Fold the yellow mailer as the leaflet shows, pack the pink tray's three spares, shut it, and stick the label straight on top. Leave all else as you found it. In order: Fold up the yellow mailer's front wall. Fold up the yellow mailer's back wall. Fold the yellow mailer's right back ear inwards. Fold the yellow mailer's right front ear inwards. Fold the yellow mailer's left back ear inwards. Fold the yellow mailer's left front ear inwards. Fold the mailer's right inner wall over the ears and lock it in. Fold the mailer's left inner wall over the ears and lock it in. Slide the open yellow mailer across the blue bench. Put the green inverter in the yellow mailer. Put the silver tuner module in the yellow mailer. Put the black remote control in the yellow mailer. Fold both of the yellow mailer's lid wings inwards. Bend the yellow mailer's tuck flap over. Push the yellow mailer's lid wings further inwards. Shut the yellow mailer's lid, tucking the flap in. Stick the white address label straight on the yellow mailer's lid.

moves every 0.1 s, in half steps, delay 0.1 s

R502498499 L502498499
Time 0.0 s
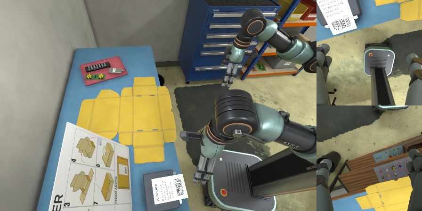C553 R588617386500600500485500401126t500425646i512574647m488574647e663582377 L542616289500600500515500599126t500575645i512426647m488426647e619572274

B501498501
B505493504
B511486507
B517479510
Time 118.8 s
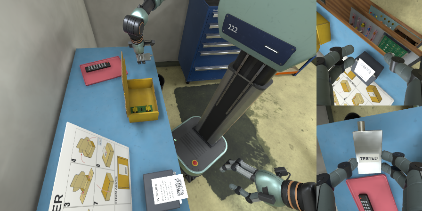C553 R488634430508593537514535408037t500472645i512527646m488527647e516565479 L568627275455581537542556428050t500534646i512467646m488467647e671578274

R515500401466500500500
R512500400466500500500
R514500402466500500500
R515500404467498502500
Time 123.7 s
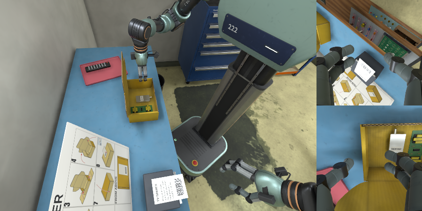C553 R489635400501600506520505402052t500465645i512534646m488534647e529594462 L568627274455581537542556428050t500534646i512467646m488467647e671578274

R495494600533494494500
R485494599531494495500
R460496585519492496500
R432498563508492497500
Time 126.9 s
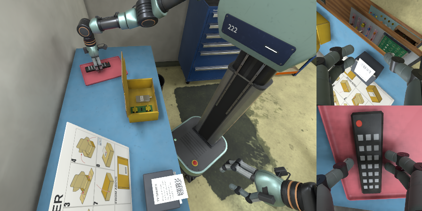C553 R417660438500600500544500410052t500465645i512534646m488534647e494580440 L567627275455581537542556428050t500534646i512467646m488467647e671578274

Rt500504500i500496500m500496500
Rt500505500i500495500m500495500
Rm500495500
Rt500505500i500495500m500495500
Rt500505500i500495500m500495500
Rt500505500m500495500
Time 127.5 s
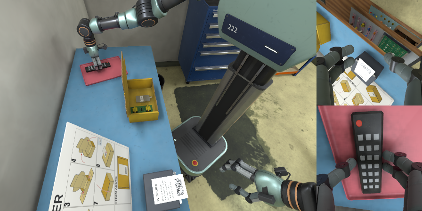C553 R417660438500600500544500410043t500469645i512529646m488530647e494580440 L568627274455581537542556428050t500534646i512467646m488467647e671578274

Rt500499500i500501500m500498500
R503498500t500505499i500496499m500496499
Rt500512497i500492498m500492498
Rt500517495i500488497m500488497
hold
Rt500516495i500488497m500487496
hold
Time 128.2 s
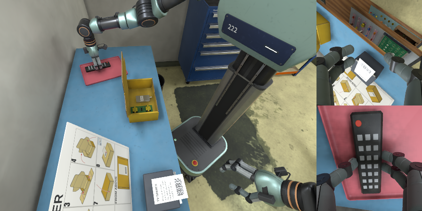C553 R417660438500600500544500410037t500473645i512527646m488527647e494580440 L567627275455581537542556428050t500534646i512467646m488467647e671578274

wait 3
R503494500
R503482500
R501462502
R501430502
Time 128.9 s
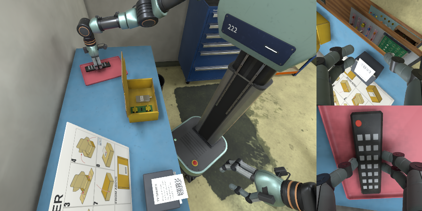C553 R417658438500600500544500410037t500473645i512527646m488527646e494580441 L567627274455581537542556428050t500534646i512467646m488467647e671578274

R507406500502502499500
R526406501507512500500
R547420501511524502500
R573448499513538505500
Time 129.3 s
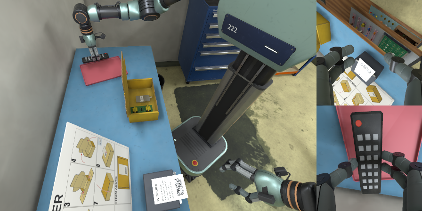C553 R419641438500600503541503409037t500473645i512527646m488527646e497577452 L567627275455581537542556428050t500534646i512467646m488467647e671578274

R592476498517548507500
R605494496520552508500
R606498498520554508500
R609498498521556509500
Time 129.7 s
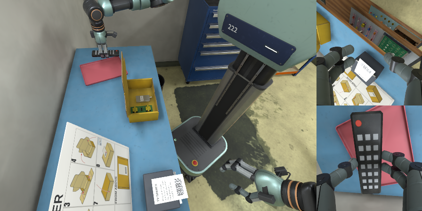C553 R437634438498599517509517402037t500473645i512527646m488527646e506569469 L568627275455581537542556428050t500534646i512467646m488467647e671578274

R605496499521556509500
R605498499521556509500
R605498499520554510500
R608498499518556512500
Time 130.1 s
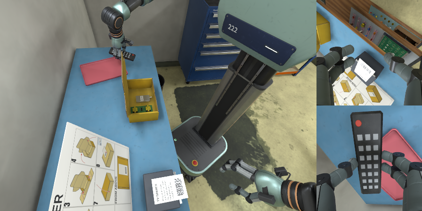C553 R461634437501594534467532411037t500473645i512527646m488527646e510561477 L568627274455581537542556428050t500534646i512467646m488467647e671578274

R604496497515554514500
R595498474506554513500
R579498449494552509500
R551498427480544507500
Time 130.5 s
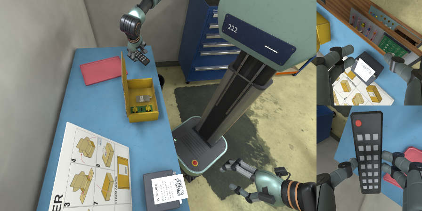C553 R484634434508591542432535436037t500473645i512527646m488527646e514563479 L568627275455581537542556428050t500534646i512467646m488467647e671578274

R529500410473536507500
R518500401469532505500
R515500401469530505500
R516500398469530505500
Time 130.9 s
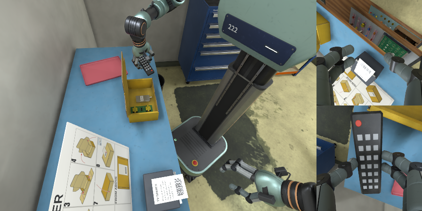C553 R491634415513597521414522454037t500473645i512527646m488527646e521578473 L568627274455581537542556428050t500534646i512467646m488467647e671578274

R517500400469530505500
R516500402469528505500
R514502402472528505500
R492514413480524514500
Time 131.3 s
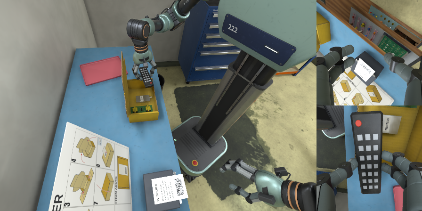C553 R494634392511599496405509471037t500473645i512527646m488527646e529595460 L568627274455581537542556428050t500534646i512467646m488467647e671578274

R465528434489518523500
R469522463496510518500
R487508489
hold
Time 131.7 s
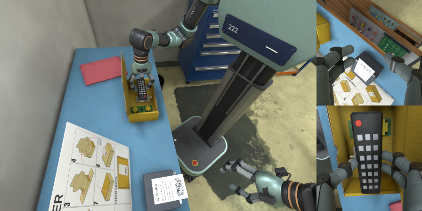C553 R489639376498599485401496485037t500473645i512527646m488527646e540607441 L568627274455581537542556428050t500534646i512467646m488467647e671578274

hold
hold
hold
R500528500508500504500
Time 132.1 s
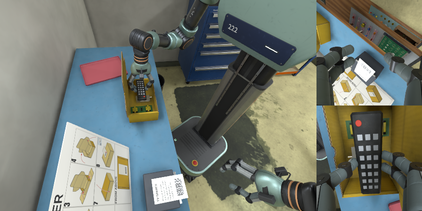C553 R489639377497599485401495485037t500473645i512527646m488527646e541607441 L568627275454581537542556428050t500534646i512467646m488467647e671578274

R502556499518502504500
R503564498520502498500
R502560499519500492500
R500544500511500495500
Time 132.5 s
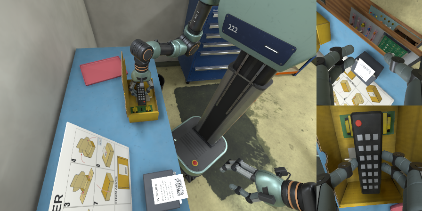C553 R489649376497600495401496485037t500473645i512527646m488527646e548611430 L568627274454581537542556428050t500534646i512467646m488467647e671578274

R500528503
R501512504
hold
hold
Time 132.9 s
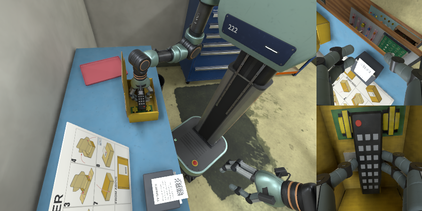C553 R489656376500600500401500485037t500473645i512527646m488527646e549611426 L568627274454581537542556428050t500534646i512467646m488467647e671578274

hold
Rt500512497i500491498m500491498 L484492499508496497500
R501498502t500504499i500497499m500497499 L467486499515492497500
Rt500499500i500501500m500501500 L462484498517490496500
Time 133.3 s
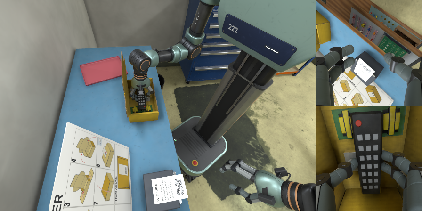C553 R489656376499600500401499485037t500473645i512527646m488527646e550611426 L566626274455581538543557430050t500534646i512467646m488467647e669581275

R501496502t500498500i500502500m500502500 L462484498518490494500
R501474502t500497500i500503500m500503500 L463482499518492494500
R502448503497498500500t500496500i500504500m500504500 L463482499518492494500
R508426504481494504500t500496500i500504500m500504500 L464484498515490494500
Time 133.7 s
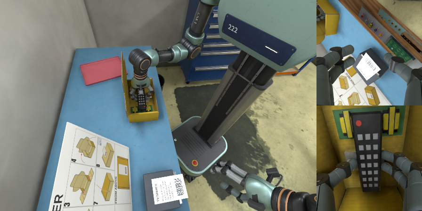C553 R489654376499600500401500485041t500470645i512529646m488529647e549611426 L558623274455576546550564442050t500534646i512467646m488467647e655593279

R516414506465490506500 L464484498515492494500
R520422503459472507500t500498500 L468484500515492497500
R515442497460454509500 L471486501512492496500
R512452489463442509500 L472486498514492495500
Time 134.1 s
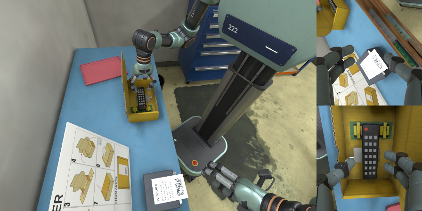C553 R491638376496598479404490475049t500467645i512532646m488532647e542605447 L550620273455572552556569454050t500534646i512467646m488467647e643598280

R507458483461432511500 L468486496517492496500
R505460479458422513500 L463486497517492496500
R503464480459422515500 L464486498517492496500
R502468482463430514500 L469486498517492496500
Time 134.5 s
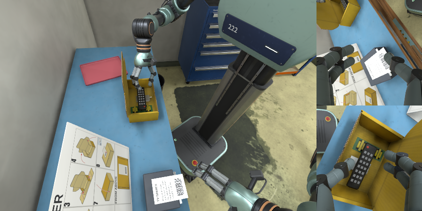C553 R494628372506588452428470437049t500466645i512533646m488533647e525583472 L542617273454567558561571465050t500534646i512467646m488467647e633601281

R500480490477460509500 L484490499
L497496500502498499500
hold
R503498500500500500500
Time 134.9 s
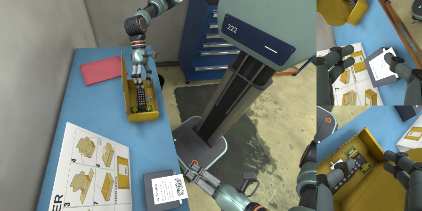C553 R494623369517579441454454424049t500466645i512533646m488533647e519574475 L537615273454564561564572473050t500534646i512467646m488467647e627601281

L503498500
hold
B500500499
B499499491
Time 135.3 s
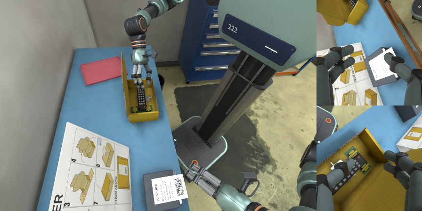C553 R494623369517579441454454424049t500466645i512533646m488533647e519575475 L538615273454564561564572473050t500534646i512467646m488467647e627601281

B498497478
B496495463
B495493451
B493492440
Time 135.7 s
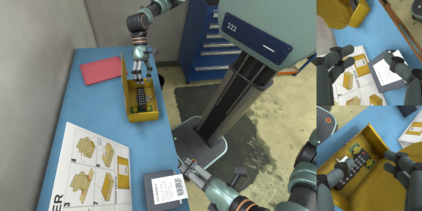C553 R494623377514579441449454427049t500466645i512533646m488533647e525574482 L531615278457564564562572469050t500534646i512467646m488467647e621601281

B493491433
B492491429
B492491430
R503498500 B493491432
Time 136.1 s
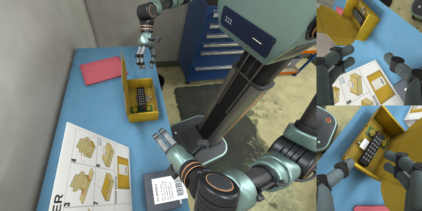C553 R496623405502579439436454439049t500466645i512533646m488533647e547574500 L513615300471564571555572457050t500534646i512467646m488467647e601601285

B494492439
B495493448
B496495459
B497496472
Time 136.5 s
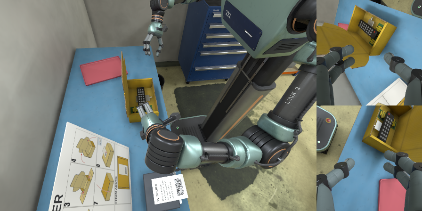C553 R503624429490579439425454452049t500466645i512533646m488533647e571574513 L500615323485564575546572448050t500534646i512467646m488467647e583601291

B498498487
hold
hold
hold
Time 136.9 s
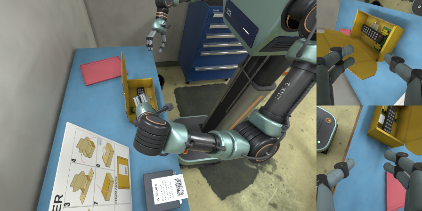C553 R506624436487579440423454456049t500466645i512533646m488533647e579574516 L497615330489564576543572445050t500534646i512467646m488467647e579601294

hold
hold
R488490484503480515500 L499494508492510513500
R476484466505460528500 L492490513485518523500
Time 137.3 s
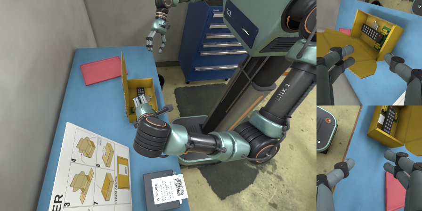C553 R505623435487579440423454456049t500466645i512533646m488533647e578574516 L497615330489564576543572445050t500534646i512467646m488467647e579601294

R470482458506454533500 L490490514483522527500
R469482456507454534500 L490490514481522528500
R470480458509456533500 L492490516481522528500
R471480459509456533500 L493490517481522528500
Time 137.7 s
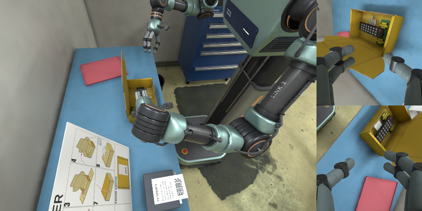C553 R499620427488579440454442433049t500466645i512533646m488533647e574595497 L495614333486571569519570431050t500534646i512467646m488467647e576602299

R472480461507456534500 L494490516483520527500
R471480459506454533500 L494490516483522527500
R471482459507454534500 L492490516481522528500
R471482459507454534500 L490490514483520527500
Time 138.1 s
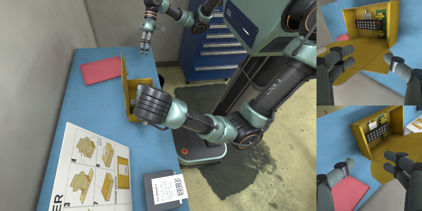C553 R492616418489579440495440420049t500466645i512533646m488533647e565605477 L493612336481577561492561421050t500534646i512467646m488467647e574604306

R471480459507454534500 L490490514483522527500
R469480460508456531500 L487492512483522527500
R469482460507454534500 L477494509483524527500
R465484461507454534500 L465498503483526524500
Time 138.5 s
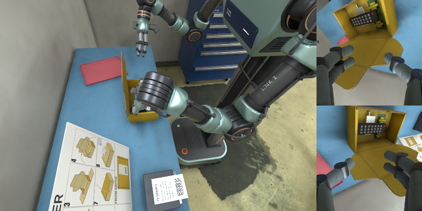C553 R485612409489580441537448423049t500466645i512533646m488533647e557608459 L490610339474580555468546417050t500534646i512467646m488467647e572606313

R447492471506456533500 L457510494488522518500
R433506479505460528500 L455524493494516512500
R447540488503480515500 L472544495500504503500
R475566496499506498500 L493554500504490495500
